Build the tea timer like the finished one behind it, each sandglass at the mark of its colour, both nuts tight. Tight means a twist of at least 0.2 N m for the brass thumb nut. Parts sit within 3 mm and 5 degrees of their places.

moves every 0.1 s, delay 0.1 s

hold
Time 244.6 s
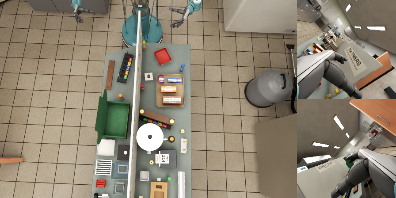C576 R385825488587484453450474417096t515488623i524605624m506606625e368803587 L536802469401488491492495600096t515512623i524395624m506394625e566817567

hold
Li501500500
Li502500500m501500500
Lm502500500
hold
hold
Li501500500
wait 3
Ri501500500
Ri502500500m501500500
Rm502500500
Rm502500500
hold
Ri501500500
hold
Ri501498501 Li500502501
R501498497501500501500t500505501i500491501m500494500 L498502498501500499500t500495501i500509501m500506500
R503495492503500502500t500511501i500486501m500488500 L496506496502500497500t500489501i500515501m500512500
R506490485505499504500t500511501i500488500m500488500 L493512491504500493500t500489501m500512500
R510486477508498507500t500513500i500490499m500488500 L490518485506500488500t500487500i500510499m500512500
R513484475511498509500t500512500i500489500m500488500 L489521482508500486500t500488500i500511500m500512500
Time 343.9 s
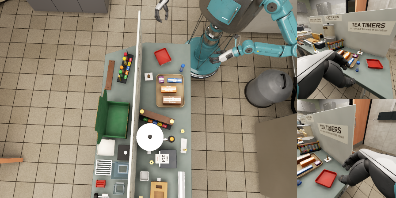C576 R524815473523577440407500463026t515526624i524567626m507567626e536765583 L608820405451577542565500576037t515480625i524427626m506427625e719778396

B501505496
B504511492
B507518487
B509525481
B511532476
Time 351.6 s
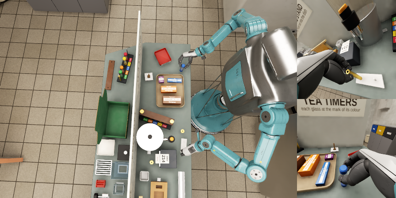C576 R562854402472577442410500544021t515526624i524561626m507563625e652799464 L559851251500600500584500554011t515467625i524442626m506439625e639783223

Rt500501500i500498500m500499500 L500501500t500500499i500501499m500505500
Rt500507498i499497498m500499498 Lm500505500
Rt501513497i499495498m500497498 Lt501495499i499505499m500501500
Rt501516496i499494498m499495498 Lt501489498i499508499m500501499
Ri499493498 Lt501486497i498509498m499502498
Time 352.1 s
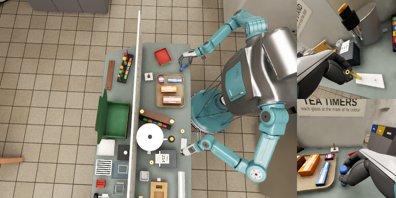C576 R562854402472577442410500544018t515527624i524560625m507561625e652799464 L559851251500600500584500554007t515466625i525445626m507444626e639783224

Rm499494498
R500499500t501513497 L500499500m499505497
R500496500 L500496500t502489497
R500489500 L501491501
R499481501 L501486504500499500500
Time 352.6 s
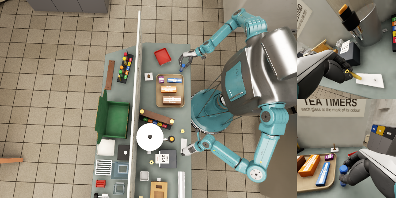C576 R562853402472577442410500544017t515528624i524560626m506561625e652799464 L559850251500600500584500554004t514464625i524446626m506444625e639783223

R498472505500499500500 L502481510500498500500
R495464510500498500500e487471523 L504477518500497500500
R493457515500498500500e483461528 L507475528500496500500t503487496i498508497m500505498
R490452519500497500500e482451530 L510476537500495500500t503486496i498509497m500506498
R491454519500497500500e482445527 L511477542500494500500t503485495
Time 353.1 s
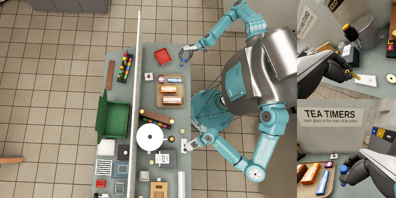C576 R559835407473577442409500542017t515528624i524560626m506561625e647787473 L562839260500600500581500558004t514464625i525446626m506444625e637783224

R491458518500497500500 L511477544500494500500t502486495m500506497
R493469513500498500500 L510481538500495500500
R496483507 L507486527500496499500
R499493504 L505491519500497499500
R499496502i498492497 L504492516500498500500
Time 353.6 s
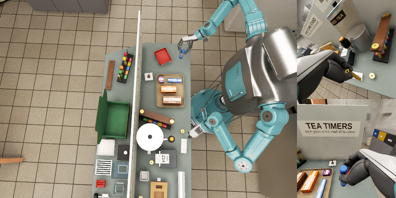C576 R556819414475577441408500539017t515528624i524560626m506561625e640763483 L567830278500600500576500566003t514463624i525447626m506444625e628794234

R499495502500499501500 L503491518e480498507
R499496502 L503491519500498500500e463471495
R499498501 L504491519500497499500e450450491
R499499500 L506490517500496499500e450446497
L507490519500497499500e455452506
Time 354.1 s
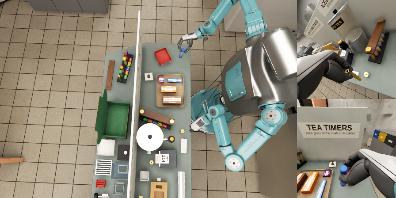C576 R556817415475577441407500538017t515528624i524560625m506561625e638759484 L569825288499600500573500568003t514463624i525447626m506444625e613786236

L506489520500497499500e460458514
L506488523501496499500i496510496e461459523
L507486527501496499500e462462529
L506487524500497500500e470471528
L504490516500497500500e482481521
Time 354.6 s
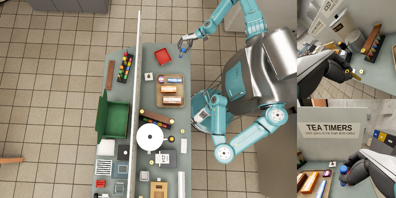C576 R556818415475577441407500538017t515528624i524560625m506561625e638759484 L572819300500600500569500573003t514463624i524447626m506444625e591764245

L502495508e492491511
L501498503e497496504
hold
hold
hold
B500499501
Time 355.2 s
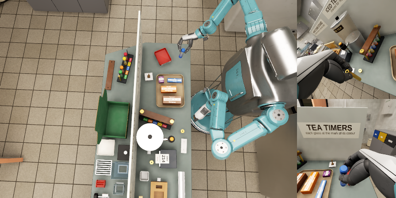C576 R556817415475577441407500538017t515528624i524560625m506561625e638759484 L573817303500600500567500574003t514463624i524447626m506444625e586759251

B498495503
B496489508
B494482514
B493474519
B491468523
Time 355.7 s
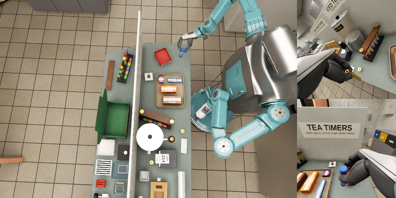C576 R556817416477577440407499536017t515528624i524560625m506561625e636759488 L575817305500600500565500576003t514463624i524447626m506444625e590759253

B489462528
B487456532
B486450536
B485446539
B484442543
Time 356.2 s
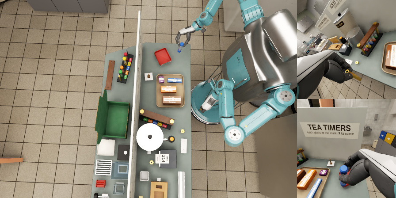C576 R553817427483577438403499525017t515528624i524560625m506561625e625759507 L585817318500600500557500582003t514463624i524447626m506444625e605759269

B483438545
B482435547
B481433549
B481432550
B482431551
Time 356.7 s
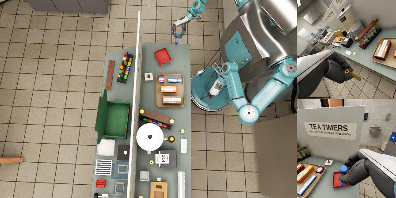C576 R547817443495577436400500508017t515528624i524560625m506561625e605759534 L598817342500600500541500591003t514463624i524447626m506444625e626759296

B482431551
B482432550
B482434548
B482436547
B483438545
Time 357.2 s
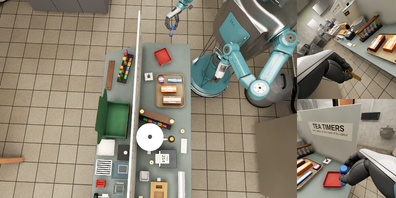C576 R538817459507577436401500489017t515528624i524560625m506561625e577759559 L607817369500600500523500597003t514463624i524447626m506444625e643759329

B484442543
B485446540
B486451536
B487457532
B489463527
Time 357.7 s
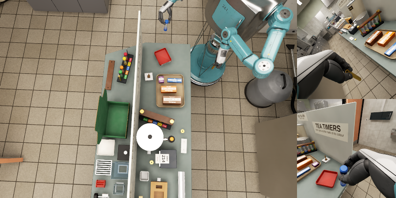C576 R528817470517577438404500473017t515528624i524560625m506561625e551759575 L610817392500600500508500600003t514463624i524447626m506444625e652759359

B490468523
B492475519
B494482514
B497489508
hold
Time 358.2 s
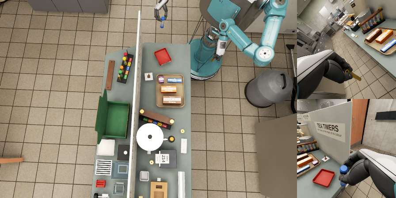C576 R522817475522577440406500465017t515528624i524560625m506561625e536759582 L610817405500600500499500600003t514463624i524447626m506444625e655759375

B500497502
B500494504
B500488508
B500483511
B500478514
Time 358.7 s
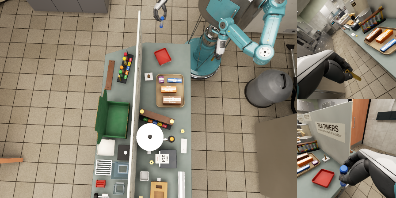C576 R520817476523577440407499464017t515528624i524560625m506561625e532759583 L610817406500600500498500600003t514463624i524447626m506444625e655759378

B500473516
B500469519
B500465522
B501461525
B501456528
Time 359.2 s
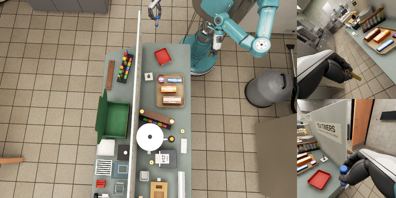C576 R511817478527577442409500458017t515528624i524560625m506561625e516759586 L605817415500600500491500600003t514463624i524447626m506444625e652759389

B501452531
B501449533
B502446535
B502443537
B502440538
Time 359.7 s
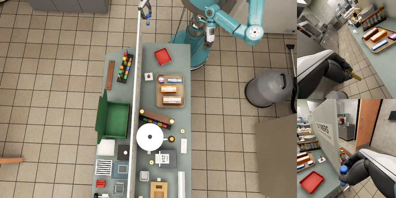C576 R494817480534577445415499447017t515528624i524560625m506561625e486759588 L595817429500600500479500598003t514463624i524447626m506444625e644759409

B502437540
B502434542
B502432544
B502430545
B503428546
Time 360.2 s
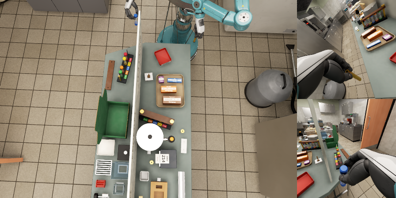C576 R471817480542577451424500435017t515528624i524560625m506561625e447759585 L579817445500600500464500593003t514463624i524447626m506444625e631759433

B503427546
B503426547
B503426547
B503426548
B503426548
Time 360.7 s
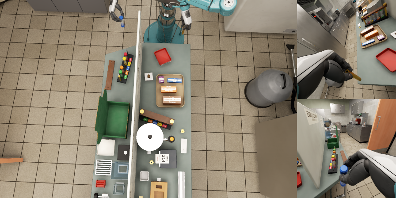C576 R446817476550577459437500422017t515528624i524560625m506561625e403759575 L558817460500600500448500586003t514463624i524447626m506444625e612759458

B503426548
B503426547
B502427546
B502429545
B503430545
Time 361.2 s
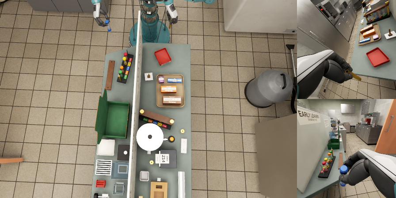C576 R422817467556577469452500412017t515528624i524560625m506561625e362759556 L535817472500600500434500575003t514463624i524447626m506444625e588759479

B503432544
B502434542
B502437540
B502440539
B502443537
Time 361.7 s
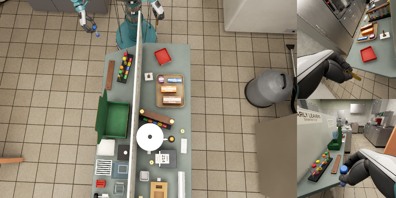C576 R401817455561577479467500406017t515528624i524560625m506561625e327759533 L512817478500600500422500563003t514463624i524447626m506444625e563759494

B501446535
B501449532
B501453530
B501457528
B501461525
